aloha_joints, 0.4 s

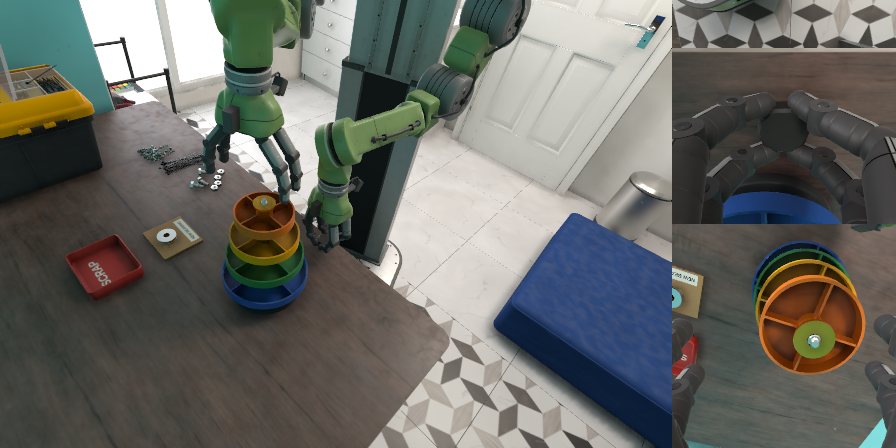R joints -19 4 66 41 121 146 50, 536 -45 267, -1 -1 -100, 0 100 -1, 121, tips 18 -69 147, 18 68 147, -18 68 147, -18 -68 147. L joints -24 -14 35 71 144 112 56, 408 51 43, -1 0 -100, 37 93 0, 7, tips 20 10 145, 18 -14 145, -18 -10 145, -18 9 145. Torso joints 796. Base. Camera 932 227 632, -69 -21 -69, -40 91 12
[-0.422, -0.240, 0.602, 1.232, 2.507, 1.951, 0.975, 0.06, 0.020, 0.010, 0.145, 0.018, -0.014, 0.145, -0.018, -0.010, 0.145, -0.018, 0.009, 0.145, -0.326, 0.076, 1.153, 0.715, 2.113, 2.550, 0.872, 0.96, 0.018, -0.069, 0.147, 0.018, 0.068, 0.147, -0.018, 0.068, 0.147, -0.018, -0.068, 0.147, 0.796, 0.000, 0.000, 0.000]

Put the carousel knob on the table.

[-0.421, -0.214, 0.549, 1.201, 2.549, 1.865, 0.992, 0.00, 0.018, -0.002, 0.139, 0.018, 0.006, 0.136, -0.018, 0.008, 0.136, -0.018, -0.009, 0.136, -0.371, 0.168, 1.050, 0.715, 2.150, 2.509, 0.951, 0.96, 0.018, -0.069, 0.147, 0.018, 0.069, 0.146, -0.018, 0.069, 0.146, -0.018, -0.069, 0.146, 0.796, 0.000, 0.000, 0.000]
